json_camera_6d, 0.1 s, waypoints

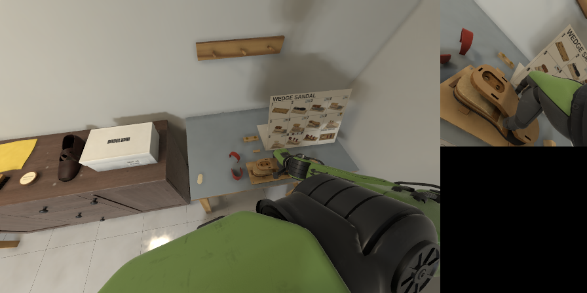R 286 86 736, 18 48 86, -15 -85 51, 37, tips 15 11 124, 15 82 126, 6 45 63, -10 43 56. Base. Head -22 58. Camera 731, 0 -53 -85
{"arm": {"position": [0.286, 0.086, 0.736], "rotation": [-0.972, 0.223, 0.081, -0.151, -0.846, 0.511], "gripper": 0.037, "thumb": [0.015, 0.011, 0.124], "index": [0.015, 0.082, 0.126], "middle": [0.006, 0.045, 0.063], "ring": [-0.010, 0.043, 0.056]}, "base": [0.000, 0.000, 0.000], "head": [-0.385, 1.012]}

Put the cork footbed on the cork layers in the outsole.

{"arm": {"position": [0.279, 0.098, 0.739], "rotation": [-0.969, 0.231, 0.088, -0.153, -0.841, 0.519], "gripper": 0.022, "thumb": [0.016, 0.029, 0.122], "index": [0.016, 0.064, 0.123], "middle": [0.006, 0.045, 0.063], "ring": [-0.011, 0.042, 0.056]}, "base": [0.000, 0.000, -0.001], "head": [-0.386, 1.006]}
